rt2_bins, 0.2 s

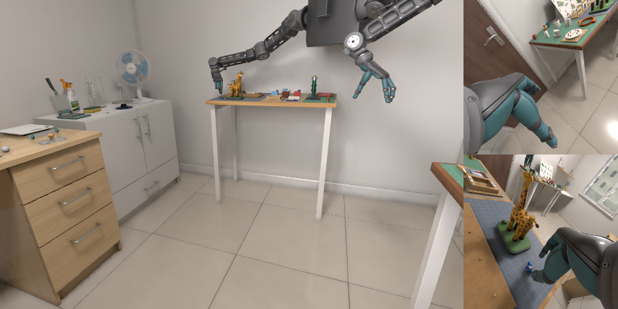R 374 -628 867, -4 7 -100, 36 93 5, 19, tips 15 23 124, 15 71 126, 6 44 74, -10 40 66. L 272 409 917, 7 -4 -100, 27 -96 6, 96, tips 15 12 123, 21 -106 124, 4 -106 125, -13 -107 122. Base. Camera 1229 984 1063, -47 -81 -34, -86 51 -3

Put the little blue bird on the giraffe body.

0 128 128 128 119 123 147 205 128 128 128 128 128 128 128 128 128 128 128 128 128 128 128 128 128 128 0 128 128 128 128 128 128 128 128 128 128 128 128 128 128 128
